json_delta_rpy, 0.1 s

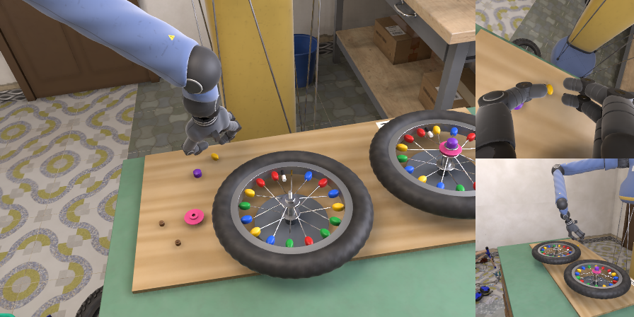R 480 -269 71, -50 4 -86, -24 95 19, 24, tips 0 -24 159, 15 23 160, -15 23 160. Camera 1360 -313 789, -74 9 -67, 22 97 -11

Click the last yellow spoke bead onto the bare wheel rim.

{"arm": {"position": {"x": 0.2, "y": -0.2, "z": -1.2}, "rotation": {"roll": 0.4, "pitch": -3.7, "yaw": 6.1}, "thumb": {"thumb_x": 0.0, "thumb_y": -3.2, "thumb_z": 0.8}, "index": {"index_x": 0.0, "index_y": -0.5, "index_z": 1.0}, "middle": {"middle_x": 0.0, "middle_y": 1.4, "middle_z": 1.5}}}
